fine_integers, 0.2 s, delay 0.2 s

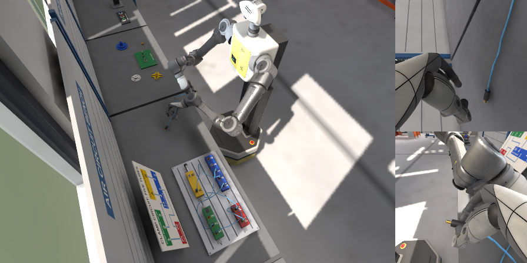R 436 -48 159, -52 18 -84, 32 95 0, 2, tips 18 38 122, 19 62 123, 7 49 68, -11 47 60. L 661 54 93, 62 34 -71, -48 88 0, 15, tips 16 -29 122, 18 -73 123, 7 -47 80, -11 -43 72. Base. Camera 886 1014 1406, -23 -49 -84, -91 41 0
43565,-4831,15856,-4178,-25364,-1285,170,1760,3782,12187,1910,6236,12330,706,4909,6750,-1074,4685,6020,66139,5410,9347,-5860,22957,2411,1502,1613,-2878,12185,1753,-7278,12346,707,-4722,7987,-1079,-4320,7167,0,0,0

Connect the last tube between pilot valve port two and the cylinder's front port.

43601,-4885,15841,-4178,-25362,-1289,9,1768,5002,11739,2116,5109,11790,708,4907,6759,-1073,4682,6028,68455,4528,6532,-8906,22161,3575,1544,1616,-2902,12170,1746,-7248,12336,705,-4729,8003,-1081,-4319,7175,-5,21,-1
